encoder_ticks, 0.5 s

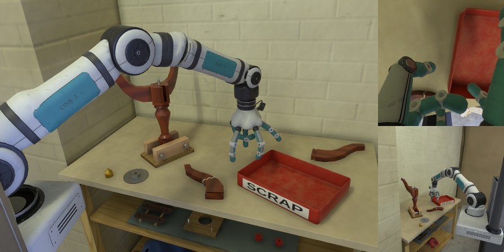R joints 43 58 59 0 63 133, 573 -476 94, 0 0 -100, -100 -7 -1, 94, tips 0 -28 146, 111 -36 130, 35 48 146, -46 63 147, 20 6 93. Torso joints 613. Base. Camera -367 -483 626, 89 19 -42, 17 -98 -8
2537,2704,2722,2052,2763,3560,94,0,-28,146,111,-36,130,35,48,146,-46,63,147,20,6,93,613,0,0,2048

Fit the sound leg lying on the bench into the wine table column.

2537,2707,2718,2052,2765,3561,95,0,-28,147,111,-36,130,35,48,146,-45,63,147,20,7,94,613,11,-32,2048
